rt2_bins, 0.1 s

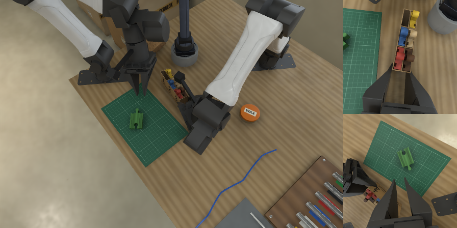R 211 -155 95, 35 4 -94, -24 -96 -13, 21. L 216 -26 29, -56 -28 -78, -44 90 -1, 32. Camera 594 -69 647, -48 0 -88, 7 100 -4

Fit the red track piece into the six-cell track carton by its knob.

0 125 138 133 141 131 111 182 128 128 128 128 128 128 150
